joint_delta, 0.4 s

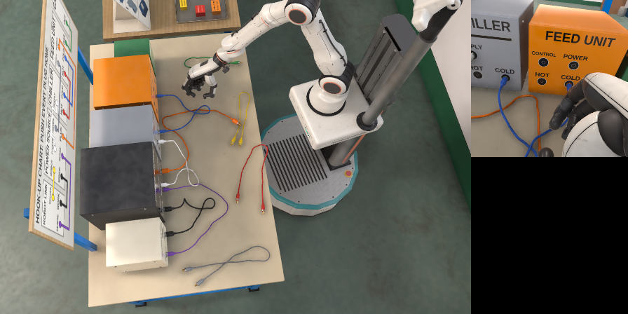R joints 42 28 122 -74 -37 96, 569 -227 93, 21 42 -88, 90 -44 0, 16, tips 24 40 154, 25 94 156, 9 62 105, -14 57 93, -31 55 84. Torso joints 584. Base. Camera 763 695 1683, -15 -35 -93, -94 33 3

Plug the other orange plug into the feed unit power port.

R531549425284311569499t500500500i500500500m500500500r500500500l500500500 B500500500
